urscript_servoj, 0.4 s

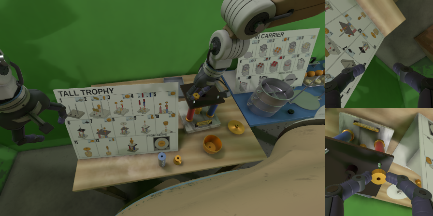R joints 119 54 -119 133 -71 -4 76, 343 -323 205, 21 0 -98, 0 100 0, 18, tips 0 -18 145, 0 17 145. L joints 125 8 -114 107 -70 17 125, 394 139 270, 19 10 -98, -50 87 -1, 45, tips 0 31 146, 0 -30 146. Torso joints 514. Base. Camera 85 -37 624, 52 -28 -81, -48 -88 0
servoj([2.0769, 0.9381, -2.0833, 2.3229, -1.2470, -0.0769, 1.3306]) # right
rq_move(218) # right
set_thumb([0.000, -0.018, 0.145]) # right
set_index([0.000, 0.017, 0.145]) # right
servoj([2.1870, 0.1425, -1.9877, 1.8628, -1.2207, 0.2990, 2.1874]) # left
rq_move(164) # left
set_thumb([0.000, 0.031, 0.146]) # left
set_index([0.000, -0.030, 0.146]) # left
set_torso([0.514])
set_base([0.000, 0.000, 0.0000])

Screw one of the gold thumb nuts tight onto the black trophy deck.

servoj([2.0747, 0.9316, -2.0811, 2.3218, -1.2464, -0.0775, 1.3348]) # right
rq_move(247) # right
set_thumb([0.000, 0.004, 0.135]) # right
set_index([0.000, -0.015, 0.128]) # right
servoj([2.1868, 0.1420, -1.9880, 1.8620, -1.2206, 0.2991, 2.1870]) # left
rq_move(163) # left
set_index([0.000, -0.031, 0.147]) # left
set_base([0.000, 0.000, -0.0001])
